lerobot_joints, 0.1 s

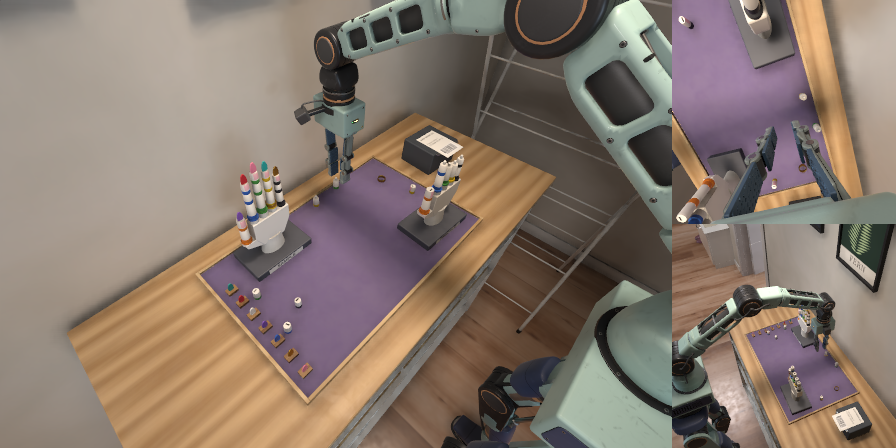R joints 5 51 5 66 -4 64 -87, 655 -31 144, -1 0 -100, 100 -5 -1, 29. Torso joints 441. Base. Camera 219 416 658, 47 -47 -75, -71 -71 0
{"j1.pos": 5.5, "j2.pos": 51.5, "j3.pos": 5.0, "j4.pos": 65.8, "j5.pos": -4.4, "j6.pos": 63.8, "j7.pos": -87.3, "grip.pos": 21, "t1.pos": 440.8, "forward.pos": 0.0, "left.pos": 0.0, "turn_left.pos": 0.0}

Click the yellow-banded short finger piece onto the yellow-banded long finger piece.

{"j1.pos": 3.2, "j2.pos": 60.6, "j3.pos": 5.0, "j4.pos": 54.0, "j5.pos": -4.8, "j6.pos": 65.6, "j7.pos": -85.8, "grip.pos": 21, "t1.pos": 440.8, "forward.pos": -0.1, "left.pos": 0.0, "turn_left.pos": 0.0}
